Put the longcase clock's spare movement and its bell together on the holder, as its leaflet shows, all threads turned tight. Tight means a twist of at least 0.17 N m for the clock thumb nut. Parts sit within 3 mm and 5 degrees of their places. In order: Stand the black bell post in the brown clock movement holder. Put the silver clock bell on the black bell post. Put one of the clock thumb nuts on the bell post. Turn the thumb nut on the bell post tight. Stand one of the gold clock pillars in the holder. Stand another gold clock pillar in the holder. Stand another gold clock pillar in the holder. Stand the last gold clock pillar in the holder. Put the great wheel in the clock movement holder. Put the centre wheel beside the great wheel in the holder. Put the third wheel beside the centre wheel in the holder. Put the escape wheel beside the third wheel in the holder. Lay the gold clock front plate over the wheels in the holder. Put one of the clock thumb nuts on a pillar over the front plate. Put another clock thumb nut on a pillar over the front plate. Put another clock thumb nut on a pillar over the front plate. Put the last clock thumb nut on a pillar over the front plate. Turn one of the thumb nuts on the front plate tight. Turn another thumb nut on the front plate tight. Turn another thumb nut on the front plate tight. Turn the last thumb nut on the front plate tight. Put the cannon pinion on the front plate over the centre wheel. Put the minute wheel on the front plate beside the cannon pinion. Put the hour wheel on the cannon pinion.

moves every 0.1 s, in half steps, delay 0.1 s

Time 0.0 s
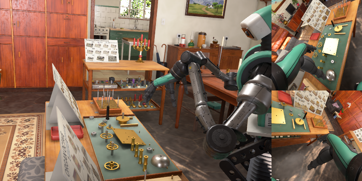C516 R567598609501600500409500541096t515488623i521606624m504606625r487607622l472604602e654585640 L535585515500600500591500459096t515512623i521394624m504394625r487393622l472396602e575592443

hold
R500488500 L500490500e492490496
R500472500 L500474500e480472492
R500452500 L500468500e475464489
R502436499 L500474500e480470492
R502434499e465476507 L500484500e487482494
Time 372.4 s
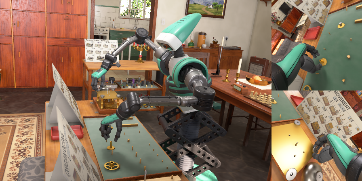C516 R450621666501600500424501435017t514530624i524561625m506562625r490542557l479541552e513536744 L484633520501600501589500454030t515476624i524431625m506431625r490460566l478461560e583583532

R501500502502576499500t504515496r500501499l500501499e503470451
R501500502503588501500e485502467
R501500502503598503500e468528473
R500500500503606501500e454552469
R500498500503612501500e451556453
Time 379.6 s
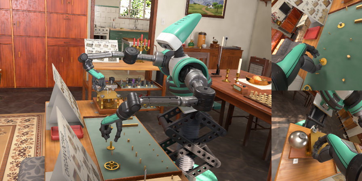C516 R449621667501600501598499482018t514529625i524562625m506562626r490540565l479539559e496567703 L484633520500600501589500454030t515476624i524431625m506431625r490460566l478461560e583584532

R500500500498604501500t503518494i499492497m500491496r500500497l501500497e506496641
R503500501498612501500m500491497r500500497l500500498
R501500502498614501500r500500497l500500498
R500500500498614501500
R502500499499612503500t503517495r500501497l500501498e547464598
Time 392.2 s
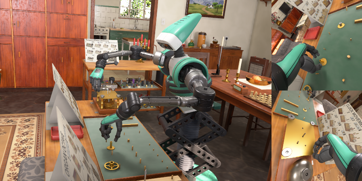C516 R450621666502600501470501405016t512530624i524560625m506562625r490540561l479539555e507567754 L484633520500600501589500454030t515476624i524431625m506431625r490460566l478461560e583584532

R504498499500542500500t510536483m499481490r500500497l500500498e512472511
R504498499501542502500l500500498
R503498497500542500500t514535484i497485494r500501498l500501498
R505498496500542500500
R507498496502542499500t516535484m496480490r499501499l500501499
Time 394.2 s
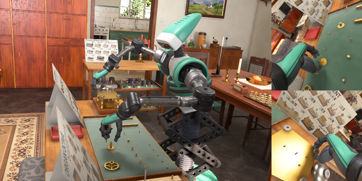C516 R450621665501600500409501459019t504528623i525559624m509566626r490542556l478541551e507556751 L484633520500600501589500454030t515476624i524431625m506431625r490460566l478461560e583584532

Rt508492501i499509501m499506499r500499504l500499503
Rt508494501i499508501m498504499
Rt506498501m498501500r500499506l501499505
R502494499t503501501i500502501
R503474497500496500500m499500501r500499505l500500503
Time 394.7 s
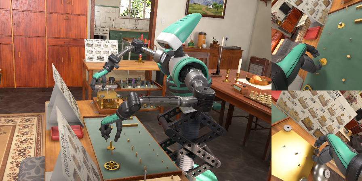C516 R450621665501600501409502459034t514521624i524570625m507571625r490541562l478540556e507556751 L484633520500600501589500454030t515476624i524431625m506431625r490460566l478461560e583584532

R505458490500490500500m499500500r500500502l500500502
R506458479500478500500r500500502e501486496
R510468467500468500500l501500501e497490490
R511478463500462500500l501500501e492496488
R513486462500462500500e491502486
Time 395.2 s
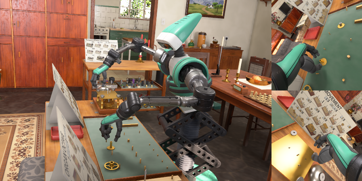C516 R452613660501600501417502444033t514523625i524570626m506571625r490540566l479540559e508554750 L484633520500600501589500454030t515476624i524431625m506431625r490460566l478461560e583584532

R511490463498462501500e488508483
R511490463498462501500e488508483
R513492462500462500500
R513494462500464500500
R513494462499464498500
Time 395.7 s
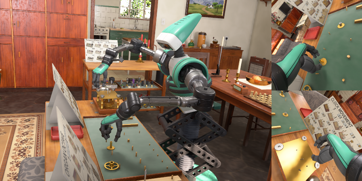C516 R455610650501600501441502419033t514523625i524570626m506571625r490540566l479540559e505555746 L484633520500600501589500454030t515476624i524431625m506431625r490460566l478461560e583584532

R511496463499462498500
R511496463498462501500
R511498463498462501500
R513500462500462500500e484516465
R511504463500464500500e486514463
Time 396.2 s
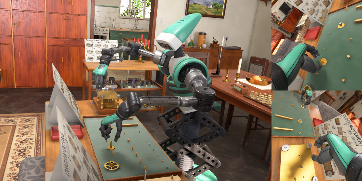C516 R458610640501600501472501404033t514523625i524570626m506571625r490540566l479540559e501560739 L484633520500600501589500454030t515476624i524431625m506431625r490460566l478461560e583584532

R510508467500468500500
R508512474498474501500
R506520485500484500500
R502522493500492500500
hold
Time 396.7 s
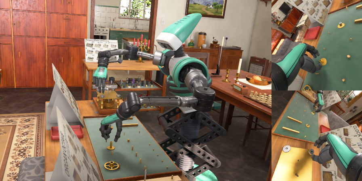C516 R460613633501600501494501400033t514523625i524570626m506571625r490540566l479540559e498564731 L484633520500600501589500454030t515476624i524431625m506431625r490460566l478461560e583584532

R500504500
hold
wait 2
R503510501
R503520501
R503524501
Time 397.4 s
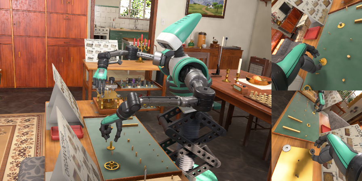C516 R460615633501600501495501400033t514523625i524570626m506571625r490540566l479540559e497566730 L484633520500600501589500454030t515476624i524431625m506431625r490460566l478461560e583584532

R501518502
R501514502
R502512499
R502508499
hold
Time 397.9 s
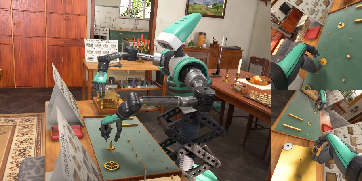C516 R460620634501600501495501400033t514523625i524570626m506571625r490540566l479540559e497568731 L484633520500600501589500454030t515476624i524431625m506431625r490460566l478461560e583584532

R500500500
hold
Rt501504500i500496500m500498500
Rt501506500i500494500m500495500
R500498500500502500500t500506500i500494500
Rt500505500i500494500m500495500
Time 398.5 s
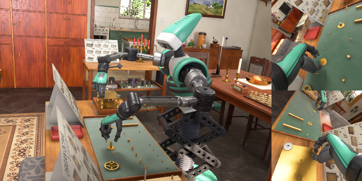C516 R460620633501600501495501400025t515527625i524566626m506568625r490540566l479540559e497568731 L484633520500600501589500454030t515476624i524431625m506431625r490460566l478461560e583584532

Rt500500499i500494500m500495500
Ri500498499m500495500
R500500500500504500500m500495500
R501500502500524500500t500506499i499495499m500499499e506476513
R501500502500546500500t501512498i499493499m500498498r500500497l500500498
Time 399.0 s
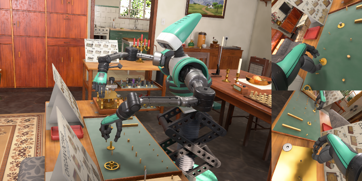C516 R460620633501600501491501400020t515527624i524562625m506562626r490540566l479540559e497568731 L484633520500600501589500454030t515476624i524431625m506431625r490460566l478461560e583584532

R501498502500566500500t502515497i498492498m500496498
R501500502500578500500i498491497m499494497r500500497l501500497
R501500502500586500500t502514496m499493497r500500497
R502500499500590500500t502515496i498489497l501501498e503466476
R502500499500592500500t502516495m500493497r500500497l500500498
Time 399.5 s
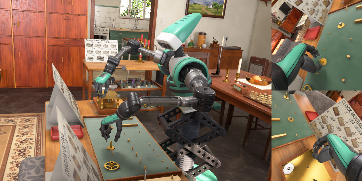C516 R460620633502600501433502426017t515530624i524562626m506563625r490540562l479540556e500555732 L484633520500600501589500454030t515476624i524431625m506431625r490460566l478461560e583584532

R500500500502598499500l500500498
R500500500503606501500i498489496r500501497l500500498e498472418
R500500500503610501500
R500498500503610501500t503516495r500501498l500501498
R500500500502608499500e505506399
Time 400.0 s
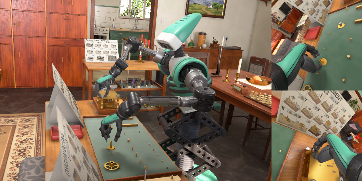C516 R460620633501600500400501508017t514530624i525561626m506562624r490541558l479540553e499550716 L484633520500600501589500454030t515476624i524431625m506431625r490460566l478461560e583584532

R500500500500608500500r500501498
R502498499501608502500e504550408
R502498499500608500500e500584416
R503500501501608497500i497491497r500501499l500501499
R503502503501604497500e529532408
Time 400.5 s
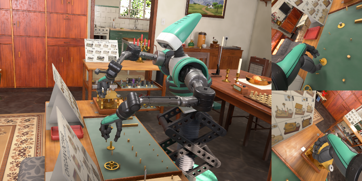C516 R460620633501600500450501587017t514530624i525561626m506563625r490542556l478541551e500560692 L484633520501600501589500454030t515476624i524431625m506431625r490460566l478461560e583584532

R503500501502588499500e541496415 Le502492499
R502498499501564502500e540492430
R500498500501534502500
hold
hold
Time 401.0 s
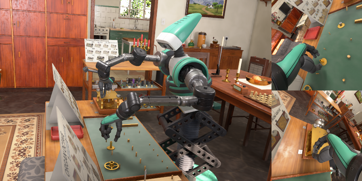C516 R460620634501600501507499600017t516530624i524562626m506562624r490542556l478542551e509564673 L484633520501600501589500454030t515476624i524431625m506431625r490460566l478461560e583583532

hold
Rt501512497i499492498m500496499
Rt500503499i500498499m500499499
Rt500499500i500501500m500501500
R501500502498496501500t500499500i500501500m500501500
R503500501500476500500t500498500i499502500m500502500
R501498502499452498500t500498500i499502500m500503500e475480546
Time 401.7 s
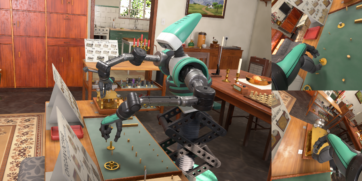C516 R460620634501600501500499600021t516527624i524564626m506564625r490542556l478542551e507562676 L484633520500600501589500454030t515476624i524431625m506431625r490460566l478461560e583583532

R501500502499422498500t500496500i500506500m500504500r500499502l500499501e461492574
R500500500499402498500t500497500m500504500r500499504l500498504e457506594
R499496498498392501500t500499500l501498506e463502599
R502498499498390501500i500501499r500499506l500500504
R502498499498390501500l500500502
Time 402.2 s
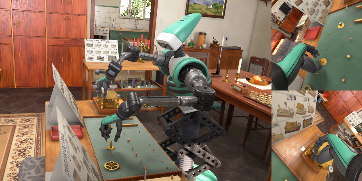C516 R460620634501600501432500573030t516524624i524569626m506568625r490541560l478540555e500561693 L484633520501600501589500454030t515476624i524431625m506431625r490460566l478461560e583583532

R503498501500390500500m500501501r500499505l500500502
R503500501499390498500t499500500r500500502
R503502501499390498500r500500502
R500502500497390499500l500500501e506512595
R500502500497392499500
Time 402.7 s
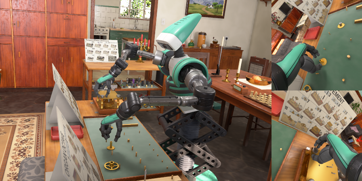C516 R460620633501600502402502483030t515524624i524569625m506570625r490540566l478540558e497560719 L484633520500600501589500454030t515476624i524431625m506431625r490460566l478461560e583583532

R501500502497396499500l501499502
R501502502497402499500
R498500501497406499500
R498502501497408499500
R500502500499408496500
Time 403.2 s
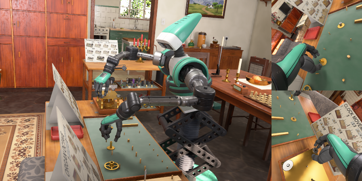C516 R460620634500600502453502412030t515524624i524569625m506570625r490540566l479539560e498567734 L484633520500600501589500454030t515476624i524431625m506431625r490460566l478461560e583583532

R499500498499404496500
R501500497499400496500
R502502499497396499500
R502502499497392499500
R499500498499388498500
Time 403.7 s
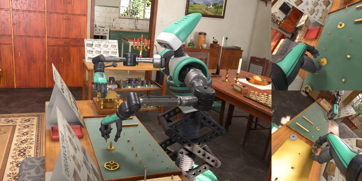C516 R460620634501600501538500408030t515524624i524569625m506570625r490540566l479539560e496578723 L484633520501600501589500454030t515476624i524431625m506431625r490460566l478461560e583583532

R501500497502392499500
R504500499502410499500e521466365
R502498499502434499500
R499496503501464502500
hold
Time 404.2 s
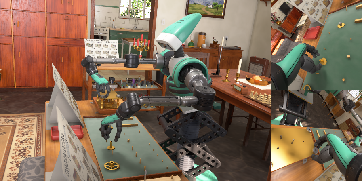C516 R460620633502600500592498461030t515524624i524569625m506570625r490540566l479539560e499574691 L484633520501600501589500454030t515476624i524431625m506431625r490460566l478461560e583583532

hold
hold
Rt500503500i500498500m500496500
Rt500505500i500496500m500495500
Rm500495500
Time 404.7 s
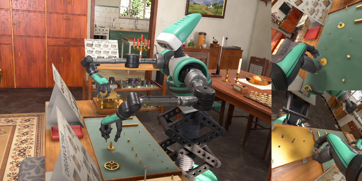C516 R460620633501600500593499463025t515527624i524567625m506566626r490540566l479539560e500574688 L484633520500600501589500454030t515476624i524431625m506431625r490460566l478461560e583583532

R500498500500502500500t500504500i500496500m500494500
Rt500499500i500496500m500495500
R502500499500506500500i500496500m500499499
R500500500500524500500i500496500m500500499
R498500501500548500500i500498500e476504586
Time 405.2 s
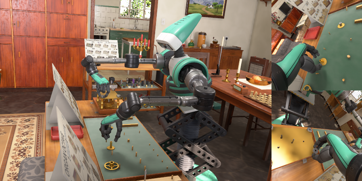C516 R460620633501600501590499456021t515526624i524562625m506562625r490540566l479539560e499574692 L484633520500600501589500454030t515476624i524431625m506431625r490460566l478461560e583583532

R499500503500576500500t501507498m500496499r500500499l500500499
R501500502500598500500t501514497i499495498m500493498r500500497l500500497
R501500502500610500500t502518495i498492497m500490496e497496638
R501498502498612501500r500500497l501500497
R501498502498608501500r500500497l501501497
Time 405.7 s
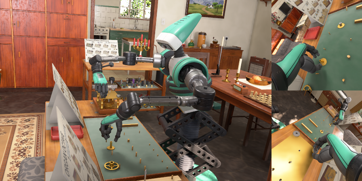C516 R460621633501600502537501407017t515530624i524562625m506562625r491540563l479539557e495575718 L484633520500600501589500454030t515476624i524431625m506431625r490460566l478461560e583583532

R501500502498602501500e516452568
R501498502498598501500r500500497l500500498
R503498501498592501500l500500498
R503500501500590500500r499500497l500500498
R503500501501590502500e502464480
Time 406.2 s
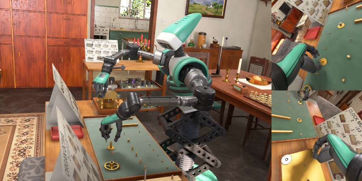C516 R460621633502600501452501412017t515530624i524562625m507562625r491540559l479540553e499563733 L484633520501600501589500454030t515476624i524431625m506431625r490460566l478461560e583583532

R502498499503592501500
R502498499503600501500t502515496r500501499l500501499
R502500499503608501500
R502500499501612502500e495484413
R500498500501612502500m499490496r500501499l500501499
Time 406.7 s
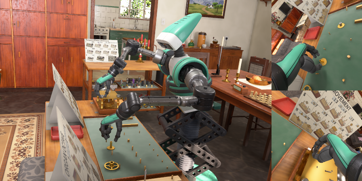C516 R460621634502600500402502481017t515530624i524562625m507562625r490541557l478541552e498555723 L484633520501600501589500454030t515476624i524431625m506431625r490460566l478461560e583583532

R500498500503612501500e502502396
R500498500504612501500
R502498499503612501500t501516495r500502499
R502498499503612501500e510562408
R502500499502612499500
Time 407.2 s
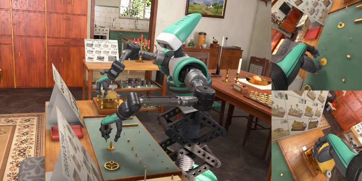C516 R460620634501600500431501572017t515530624i523562625m506561625r490543556l478542551e499558699 L484633520500600501589500454030t515476624i524431625m506431625r490460566l478461560e583583532

R503502501504610499500e536522400
R503500501502592499500e543486408
R502498499501570502500e541488426
R500498500501542502500
hold
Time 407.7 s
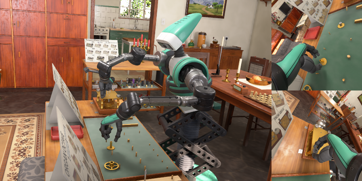C516 R460621634501600501504499600017t515530624i523562625m506561625r490543556l478542551e507563676 L484633520500600501589500454030t515476624i524431625m506431625r490460566l478461560e583583532

R500498500500502500500t500513496i499494498m500493497
Rt499511497i500495499m500494498
Rt499509498i500496499m500495498
Rt500503499i500498499m500498499
Rt501500500i499500500m500500499
Rt500499500i499501500m500501500
R500498500500496500500t500498500i499502500m500501500
R503498501500478500500t500498500i500502500m500502500
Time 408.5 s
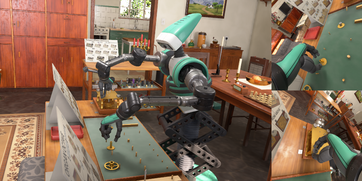C516 R460621634501600501506499600020t516528624i523564625m506563625r490543556l478542551e508564674 L484633520500600501589500454030t515476624i524431625m506431625r490460566l478461560e583583532

R503500501500454500500t500496500i500504500m500504500e477478545
R501500502499426498500t500498500e464488571
R500500500499404498500i500503500m500504500r500498504l500499504e458504592
R500498500498392501500l500499503e461502599
R500496500498390501500r500498507l501498506
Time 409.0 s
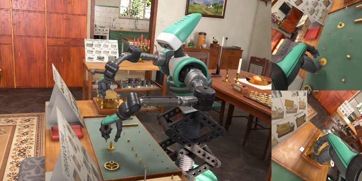C516 R460621634501600501441500581029t515525624i523568625m506568625r490541559l478541553e500562693 L484633520500600501589500454030t515476624i524431625m506431625r490460566l478461560e583583532

R502498499500390500500i500501500r500500504l500499503
R503500501500390500500r500500504l500500503
R503500501499390498500l500500502
R503500501499390498500r500500502
R500502500497390499500r500500502
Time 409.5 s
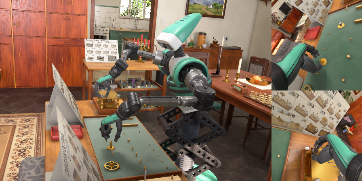C516 R460620633501600501400501505029t515525624i523569625m506569625r490541564l478540558e497559713 L484633520500600501589500454030t515476624i524431625m506431625r490460566l478461560e583583532

R500502500497392499500r500499501l501500501e508520588
R501500502497396499500r500499501
R501500502497400499500
R500500500497406499500
R498502501497408499500e499534509
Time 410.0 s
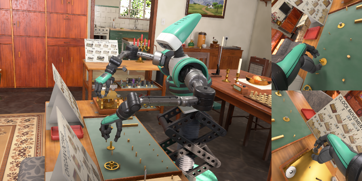C516 R460620634500600502438501422029t515525624i523569625m506569625r490540566l479539559e498565733 L484633520500600501589500454030t515476624i524431625m506431625r490460566l478461560e583583532

R499502498499408496500
R499500498499404496500e492560469
R501502497499400496500
R500502500499396498500
R500500500499392498500
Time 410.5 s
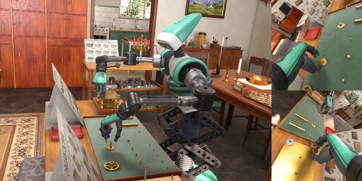C516 R460620634501600501518501402029t515525624i523569625m506569625r490540566l479539559e496577728 L484633520500600501589500454030t515476624i524431625m506431625r490460566l478461560e583583532

R502500499499390498500
R503500497499392498500
R503500497500408500500e518464363
R502498499502430499500
R499496503503462501500
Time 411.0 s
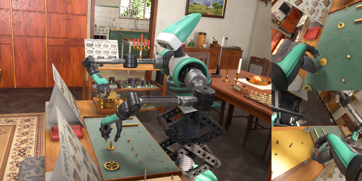C516 R460621633502600500588498453029t515525624i523569625m506569625r490540566l479539559e497576697 L484633520501600501589500454030t515476624i524431625m506431625r490460566l478461560e583583532

R503498501503486501500
hold
hold
Rt500502500i500498500m501497500
Rt500505500i500495500m501495500
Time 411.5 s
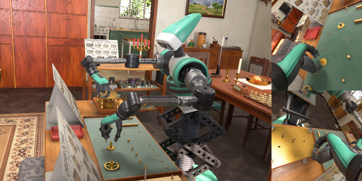C516 R460620634501600501593499463029t515525624i523569625m506569625r490540566l479539559e500574688 L484633520500600501589500454030t515476624i524431625m506431625r490460566l478461560e583583532

Rm500495500
Rt500504500i500495500m500495500
R500498500500502500500t500499500i500495500m500495500
R500500500500506500500i500495500m500500499
R500500500500524500500t500502500i500499500m500499500
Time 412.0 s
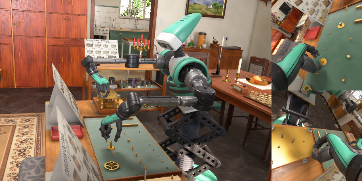C516 R460620633501600501592499462020t515527625i524562626m507563626r490540566l479539559e500574688 L484633520500600501589500454030t515476624i524431625m506431625r490460566l478461560e583583532

R498502501500546500500t500509498i499497498m500496498r500500499e476504588
R499500503498574501500t501515496i499494498m499493498r500500497l500500497
R501500502498594501500t502518495i499491497m499491496
R501498502498606501500t502516495r500500497e496498636
R501498502500610500500i498491497r500500497l501501498
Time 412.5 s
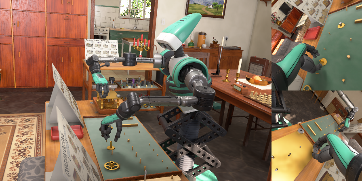C516 R460621633501600501557501418017t515530624i524562625m506562625r491540563l479540557e495575711 L484633520500600501589500454030t515476624i524431625m506431625r490460566l478461560e583583532

R501498502498608501500l501501498
R501500502498604501500m500491497r500500497l500501498e515454573
R500498500498598501500
R500498500498594501500r500500497l500500498
R503498501498590501500
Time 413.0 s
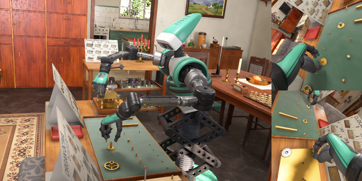C516 R460621633502600501461502408017t515530624i524562625m506561625r491540559l479541553e498563733 L484633520500600501589500454030t515476624i524431625m506431625r490460566l478461560e583583532

R503500501500590500500r499501498l500501498e504462486
R503500501503592501500
R502500499503600501500
R502500499503606501500r500502499l500500499
R502500499503610501500
